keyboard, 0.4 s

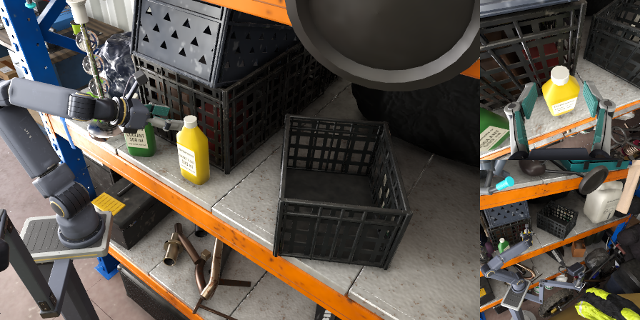R -171 560 816, 73 47 50, 57 0 -82, 68. Camera 1911, 0 65 76, 100 -1 0

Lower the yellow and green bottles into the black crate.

> d14 f9 w9 x14
